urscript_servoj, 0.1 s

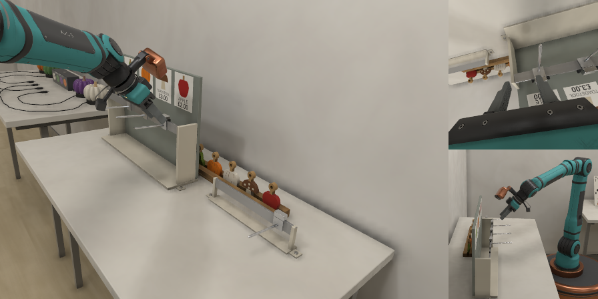R joints -25 -9 111 -36 51 60, 658 163 990, 62 -21 -75, 32 95 1, 52. Camera -36 -448 1271, 81 45 -38, 50 -86 7
servoj([-0.4284, -0.1494, 1.9384, -0.6197, 0.8842, 1.0469])
rq_move(135)

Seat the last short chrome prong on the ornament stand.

servoj([-0.3263, -0.2145, 2.0152, -0.5794, 0.8218, 0.9483])
